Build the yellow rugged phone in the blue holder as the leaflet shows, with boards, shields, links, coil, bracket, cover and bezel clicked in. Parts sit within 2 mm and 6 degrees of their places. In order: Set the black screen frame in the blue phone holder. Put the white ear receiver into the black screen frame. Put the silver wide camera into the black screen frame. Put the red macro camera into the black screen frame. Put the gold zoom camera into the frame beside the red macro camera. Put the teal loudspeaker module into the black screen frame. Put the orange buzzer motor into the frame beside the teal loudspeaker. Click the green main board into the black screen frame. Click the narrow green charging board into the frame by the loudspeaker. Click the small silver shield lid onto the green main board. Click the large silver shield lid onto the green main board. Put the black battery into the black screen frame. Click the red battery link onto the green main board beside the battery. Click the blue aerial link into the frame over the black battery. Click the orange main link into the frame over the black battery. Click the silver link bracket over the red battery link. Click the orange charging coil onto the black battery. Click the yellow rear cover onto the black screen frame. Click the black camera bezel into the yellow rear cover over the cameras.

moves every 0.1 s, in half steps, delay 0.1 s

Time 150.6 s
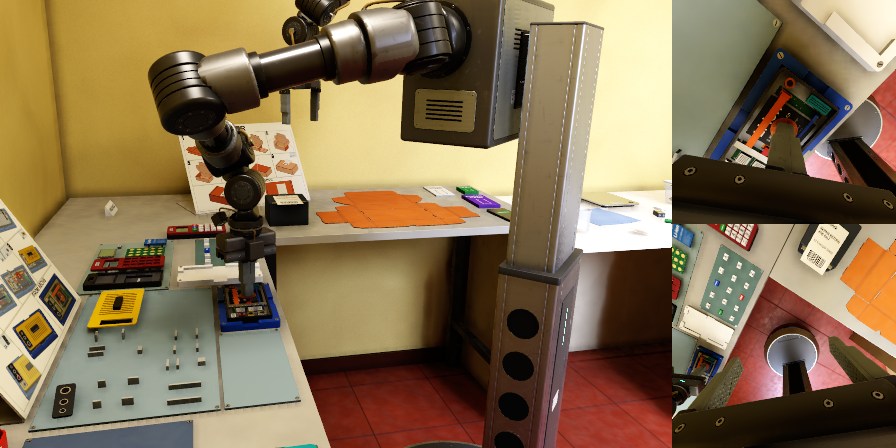C515 R480536630500600500556500583110e535434646 L458612529500600500582500557000e443510479

L421460484500514500500
L389476479500520500500
L372488476500524500500e498468487
L363498473500526500500
L360500472500526500500
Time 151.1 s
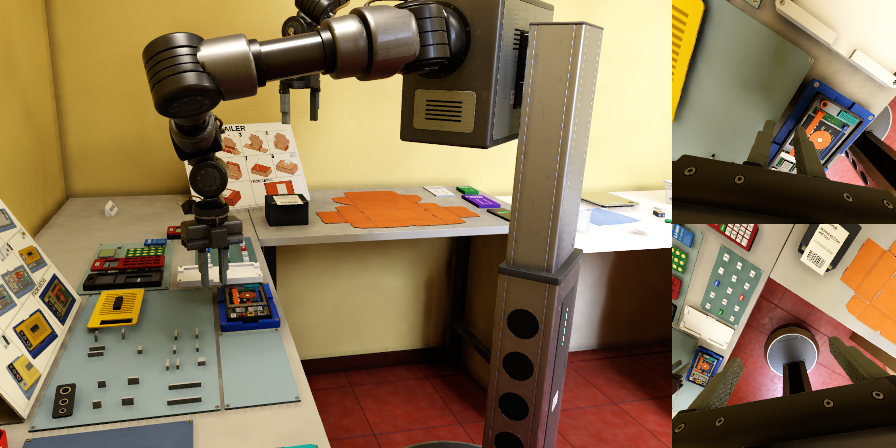C515 R480536629500600500556500583110e535434646 L435606525500600500590500544026e443502475

L363500473500526500500
L367500475501526502500
L378500477499524503500
L397506481499520503500
L433518487498514501500
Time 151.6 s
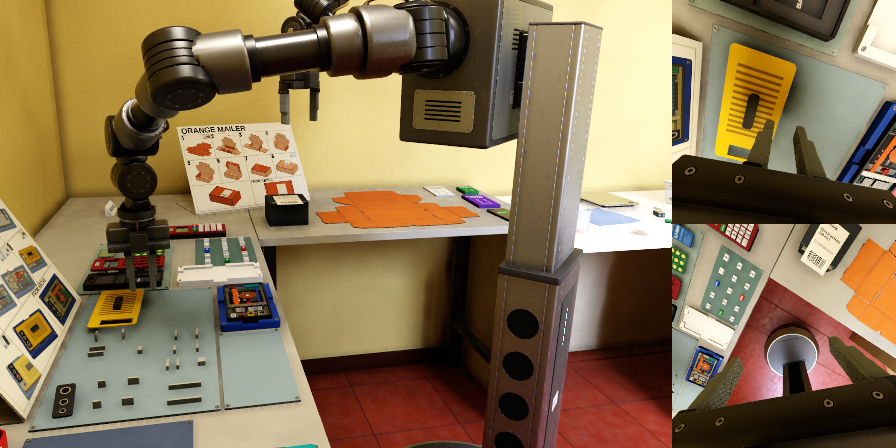C515 R480536629500600500556500583110e535434646 L403606518500600500597500525026e440502485

L467528494
L492524498
hold
L502502499501500502500
hold
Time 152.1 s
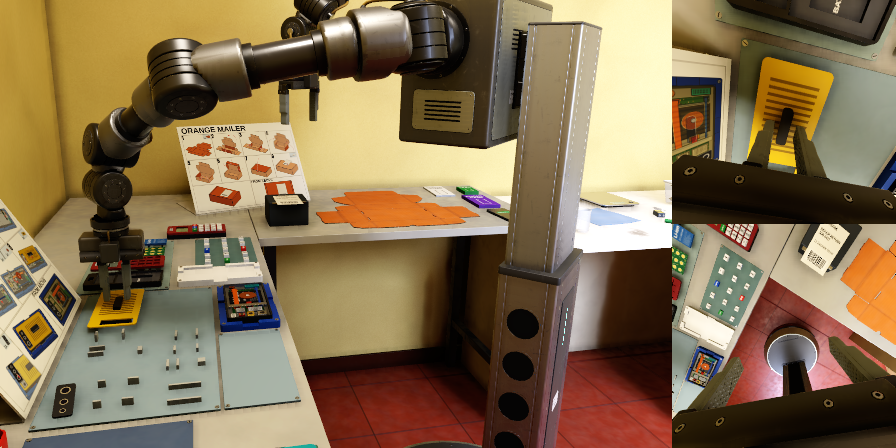C515 R480536630500600500556500583110e535434646 L397611517500600500598500520026e440506490

L501500502
hold
L501504502
L500510500
L500514500
